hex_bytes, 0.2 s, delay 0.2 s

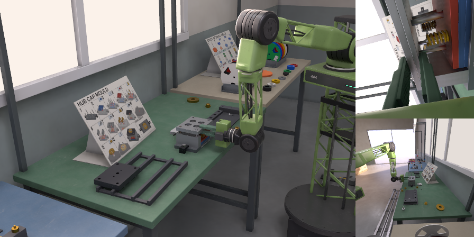R 85 702 1635, -88 -1 47, -1 100 0, 16. Base. Camera 788, -1 37 93, 100 2 0

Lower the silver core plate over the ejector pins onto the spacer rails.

7FF842800800800800FF9800800800
